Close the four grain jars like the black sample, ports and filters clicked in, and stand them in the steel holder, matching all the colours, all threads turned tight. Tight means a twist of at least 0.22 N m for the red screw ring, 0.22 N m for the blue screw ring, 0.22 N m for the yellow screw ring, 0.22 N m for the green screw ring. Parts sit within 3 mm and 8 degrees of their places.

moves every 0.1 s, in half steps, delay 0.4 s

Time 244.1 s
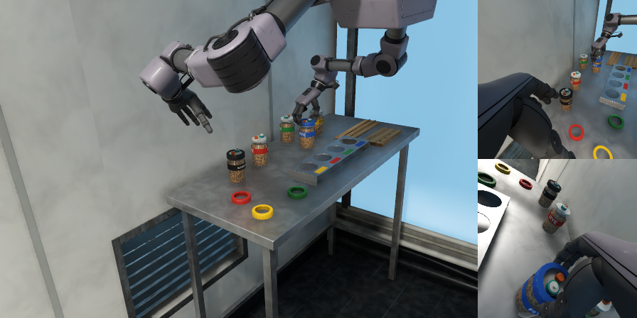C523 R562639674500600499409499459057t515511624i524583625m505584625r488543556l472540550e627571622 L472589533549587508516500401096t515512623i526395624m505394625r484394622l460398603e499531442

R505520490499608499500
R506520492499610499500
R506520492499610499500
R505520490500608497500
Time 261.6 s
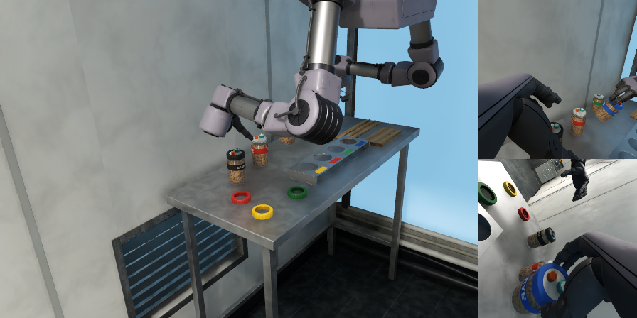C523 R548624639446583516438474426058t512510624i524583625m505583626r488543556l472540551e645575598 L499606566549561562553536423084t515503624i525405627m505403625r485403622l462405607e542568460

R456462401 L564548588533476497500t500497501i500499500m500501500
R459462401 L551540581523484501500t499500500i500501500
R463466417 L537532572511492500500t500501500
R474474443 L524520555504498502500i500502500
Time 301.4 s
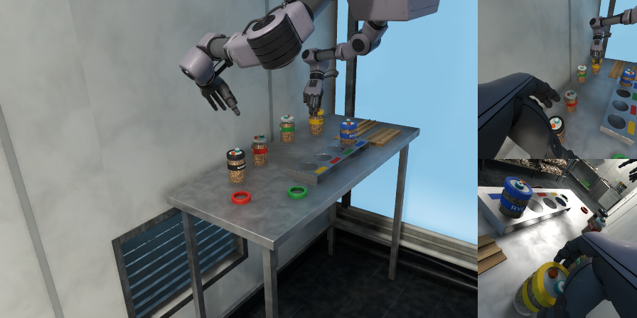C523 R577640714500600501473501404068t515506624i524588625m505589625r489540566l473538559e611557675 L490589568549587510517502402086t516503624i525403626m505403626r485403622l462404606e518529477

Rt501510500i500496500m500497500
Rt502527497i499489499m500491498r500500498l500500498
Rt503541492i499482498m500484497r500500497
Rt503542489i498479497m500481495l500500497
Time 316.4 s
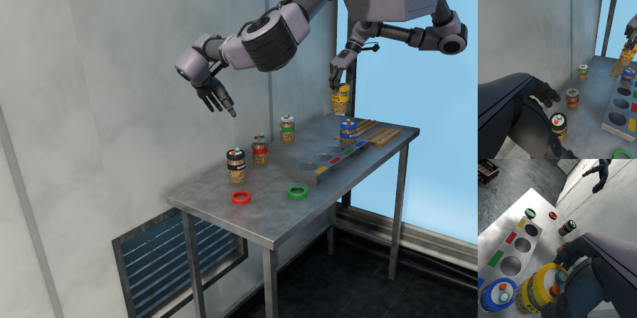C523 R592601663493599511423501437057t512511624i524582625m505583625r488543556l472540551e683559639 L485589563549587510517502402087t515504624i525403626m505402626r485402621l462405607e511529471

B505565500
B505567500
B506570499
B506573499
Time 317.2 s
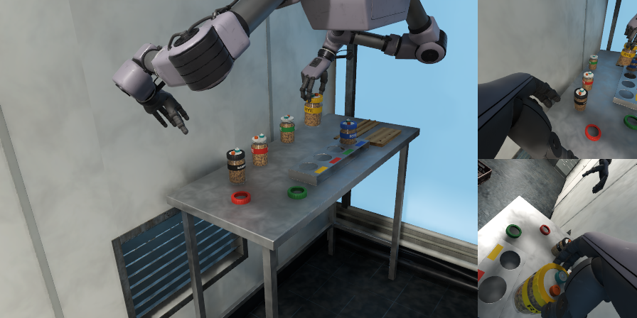C523 R557601627493599511422501437057t512511624i524582625m505584625r488543556l472540551e647559602 L449589528549587510517502401087t515504624i525403626m505402626r485402621l462405607e474529434

B505564499
B504560500
B504555500
B504550500
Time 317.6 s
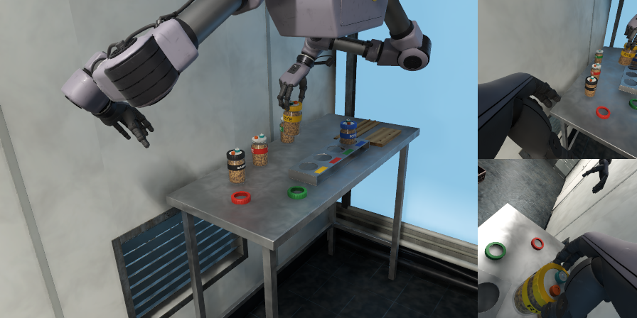C523 R535601606493599511422501437057t512511624i524582625m505584625r488543556l472540551e625559581 L427588507549587510517501401087t515504624i525403626m505402626r485402621l462405607e452529413

B504542500
B503534500
B502527500
B501518500
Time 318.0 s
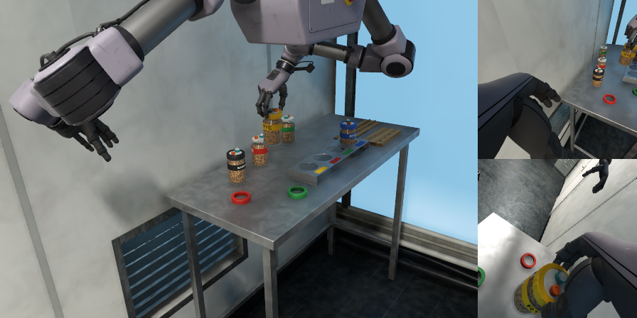C523 R518601588493599511422501437057t512511624i524582625m505584625r488543556l472540551e609559564 L410588489549587510517502401087t515504624i525403626m505402626r485402621l462405607e435529396

B501510500
hold
hold
hold
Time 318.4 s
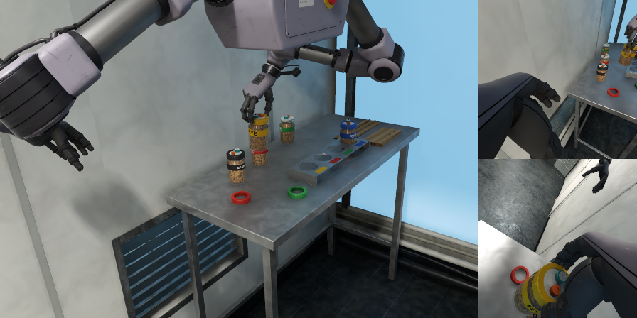C523 R508601578493599511422501437057t512511624i524582625m505584625r488543556l472540551e600559555 L400588480549587510517502401087t515504624i525403626m505402626r485402621l462405607e427529388

hold
hold
R515502508
R532508517
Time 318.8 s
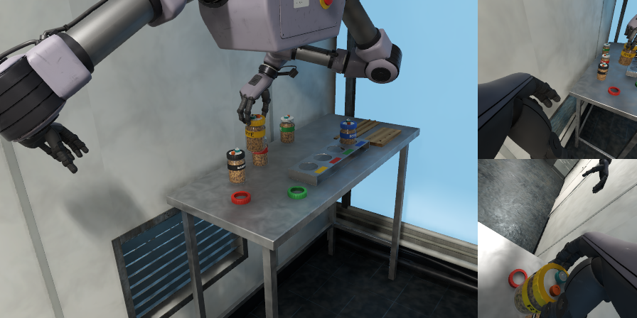C523 R507601578493599511422502437057t512511624i524582625m505584625r488543556l472540551e599559555 L399589479549587510517502401087t515504624i525403626m505402626r485402621l462405607e426529387

R551520529
R560528534
R570534539
R578540542
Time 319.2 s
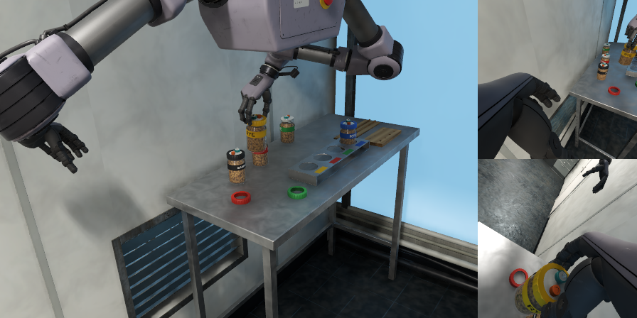C523 R510602579493599511422502437057t512511624i524582625m505584625r488543556l472540551e605553560 L399588479549587510517502401087t515504624i525403626m505402626r485402621l462405607e426529387

R582544544
R586548548
R586548551
R583548551501500499500
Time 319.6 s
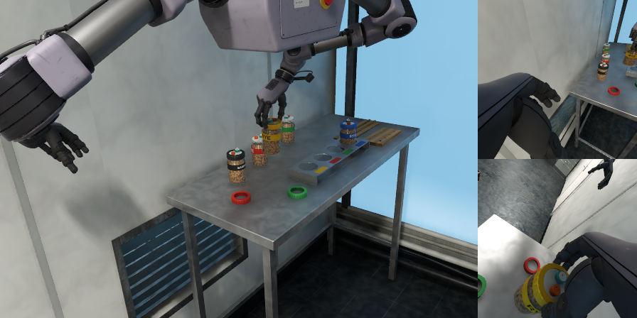C523 R524610587493599510422501437057t512511624i524582625m505584625r488543556l472540551e614523580 L399588479549587510517502401087t515504624i525403626m505402626r485402621l462405607e426529387

R574542543
R560536532
R540528522
R525522515
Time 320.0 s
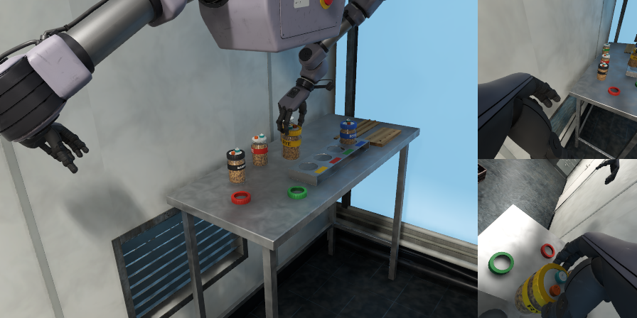C523 R543620597493599511422502437057t512511624i524582625m505584625r488543556l472540551e607505595 L399588479549587510517502401087t515504624i525403626m505402626r485402621l462405607e426529387

R512512507
R506504503
hold
hold
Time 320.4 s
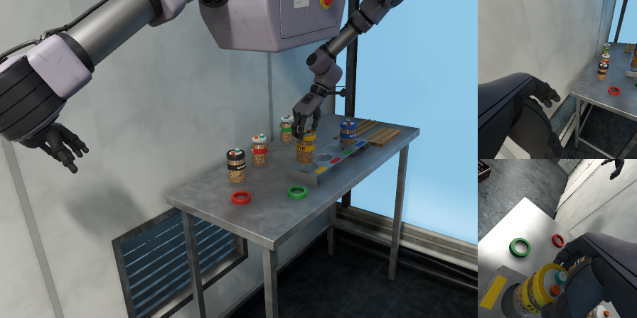C523 R552627602493599511422502437057t512511624i524582625m505584625r488543556l472540551e612513588 L399588479549587510517502401087t515504624i525403626m505402626r485402621l462405607e426529387

hold
hold
R499500501494500497500
R497502503489500494500
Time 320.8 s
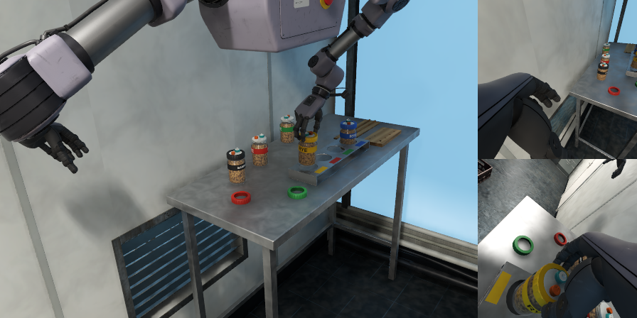C523 R553628602494599511422502437057t512511624i524582625m505584625r488543556l472540551e612514587 L399588479549587510517502401087t515504624i525403626m505402626r485402621l462405607e426529387

R497504503489500494500
R497506503493500496500
R500510503
R501516501
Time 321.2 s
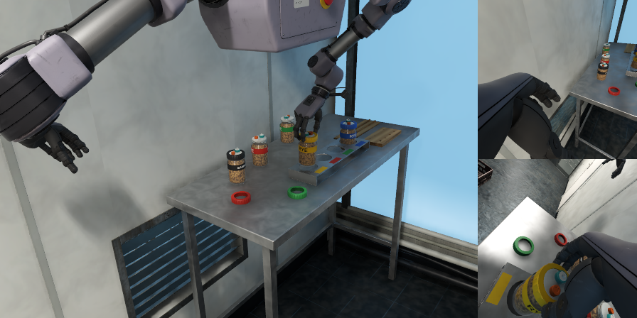C523 R553628602496600507422501437057t512511624i524582625m505584625r488543556l472540551e613518585 L399588479549587510517502401087t515504624i525403626m505402626r485402621l462405607e426529387

R501520501t507545487i498478497m500478494
R500524500
R499526501
R497524500
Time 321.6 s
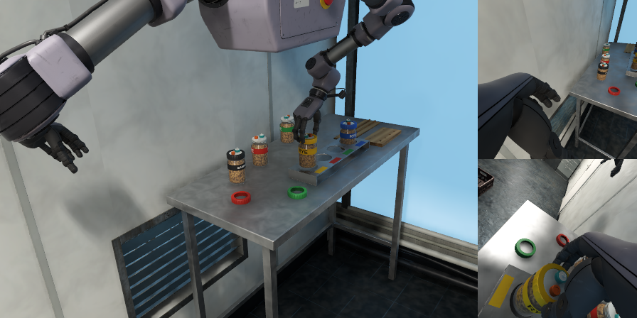C523 R553631603498600504422501437057t511511624i524582625m505584625r488543556l472540551e613525580 L399588479549587510517502401087t515504624i525403626m505402626r485402621l462405607e426529387

R500520500
R500514500
R500510500
R499506501
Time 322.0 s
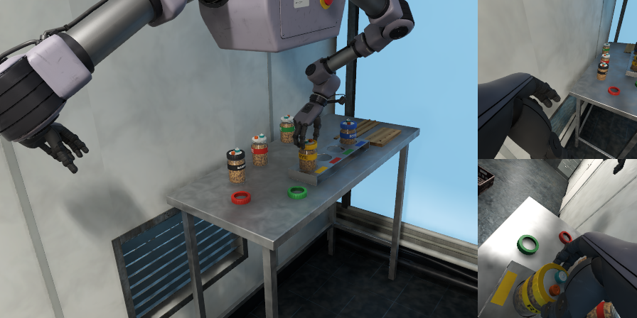C523 R553636603498600504422500437057t512511624i524583626m505584625r488543556l472540551e612535574 L399588479549587510517502401087t515504624i525403626m505402626r485402621l462405607e426529387

hold
hold
R503502500t504535493i499483498m500483496
R503502500500498500500t501512499i500494500m500494499
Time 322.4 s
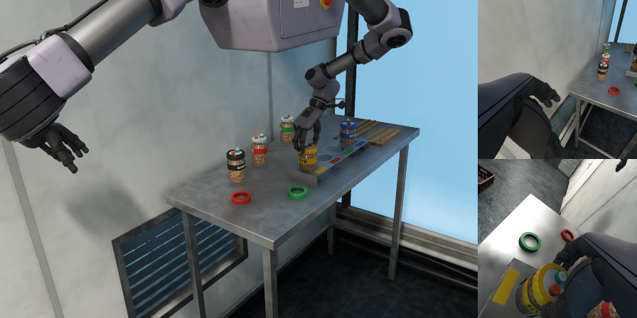C523 R552639603498600504422500437057t512511624i524583626m505584625r488543556l472540551e610538572 L399588479549587510517502401087t515504624i525403626m505402626r485402621l462405607e426529387

Rt500499500i500501500m500500501
Rm500501500
R500502500i500501500
Rt501500500m500501500
Rt501498500i500502500m500502500
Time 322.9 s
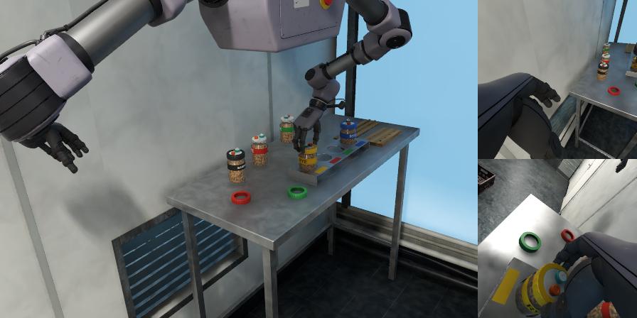C523 R553639603497600504423500436060t512509624i524584626m505585625r488543556l472540551e610538572 L399588479549587510517502401087t515504624i525403626m505402626r485402621l462405607e426529387

Rt501494500i501507500m500507500r500499503l500499502
Rt502491500i501510500m500510500r500498506l500499504
Ri501510500m500510500r500497507l500499505
Rt502496500i500505500m500505500r500499506l500499505
Rt501500500i500501500m500501500r500500504l500499504
